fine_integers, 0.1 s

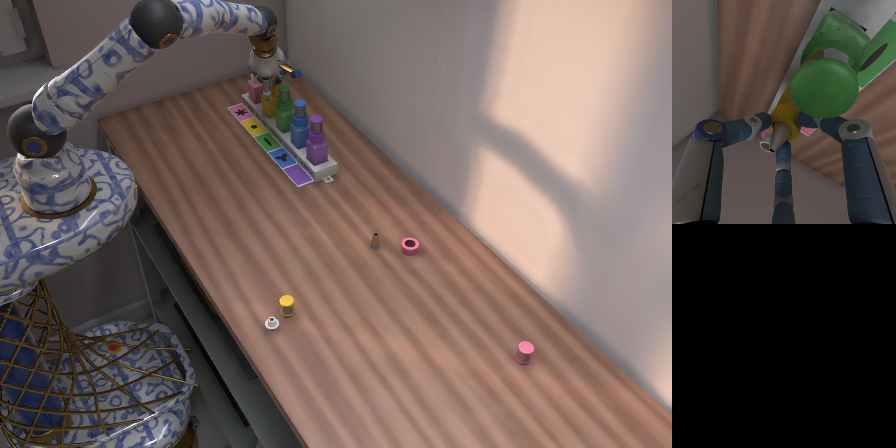R 653 138 127, 21 36 -91, -98 9 -19, 32, tips 0 -23 145, 23 12 146, -20 11 145. Base. Camera -30 -1300 1110, 38 62 -69, 85 -52 1
65263,13826,12678,-18700,19786,1683,3204,0,-2323,14488,2284,1208,14556,-2030,1080,14494,0,0,0

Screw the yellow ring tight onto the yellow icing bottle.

65367,14005,12417,-19996,20243,1222,5192,0,-3377,14677,2869,1659,14639,-2888,1741,14632,-4,-5,-1
